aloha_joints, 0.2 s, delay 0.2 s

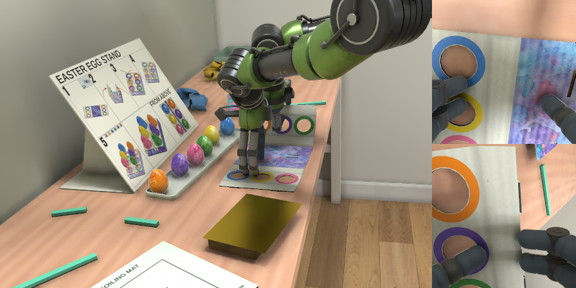R joints -12 -7 89 -10 -84 103, 397 -282 74, 0 -77 -64, -1 -64 77, 27, tips 0 -24 129, 12 20 131, -12 20 131. L joints -35 9 66 39 -56 107, 423 -85 18, 1 1 -100, 0 -100 -1, 70, tips 0 44 145, 12 -43 147, -12 -43 147. Torso joints 771. Base. Camera 141 859 462, 34 -86 -37, -94 -33 -9
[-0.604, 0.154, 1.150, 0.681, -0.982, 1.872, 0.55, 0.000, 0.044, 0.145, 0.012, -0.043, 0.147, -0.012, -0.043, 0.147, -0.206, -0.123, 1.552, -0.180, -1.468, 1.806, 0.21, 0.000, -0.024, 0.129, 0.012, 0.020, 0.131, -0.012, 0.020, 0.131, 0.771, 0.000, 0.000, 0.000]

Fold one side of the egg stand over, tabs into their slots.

[-0.599, 0.155, 1.125, 0.702, -0.968, 1.845, 0.56, 0.000, 0.045, 0.146, 0.012, -0.043, 0.147, -0.012, -0.043, 0.147, 0.006, -0.147, 1.606, 0.066, -1.458, 1.565, 0.23, 0.000, -0.025, 0.129, 0.012, 0.022, 0.131, -0.012, 0.022, 0.131, 0.771, 0.000, 0.000, 0.000]
